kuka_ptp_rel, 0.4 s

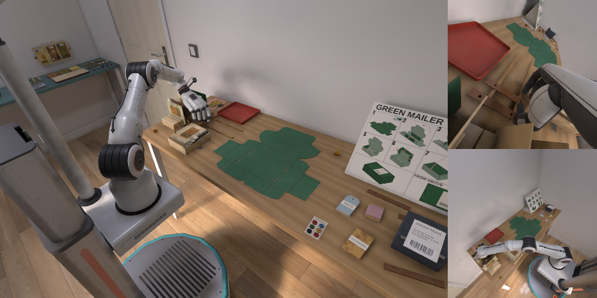R joints -36 55 62 -63 107 102, 642 269 20, 0 -2 -100, -3 -100 2, 15, tips 24 41 155, 25 92 156, 9 62 105, -14 57 94, -31 55 85. Torso joints 477. Base. Camera -144 -701 749, 55 58 -60, 66 -74 -10

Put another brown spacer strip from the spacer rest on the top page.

PTP_REL {A1 -0.05, A2 1.11, A3 -0.33, A4 -0.14, A5 -0.31, A6 0.55}
GRIP(15.0)
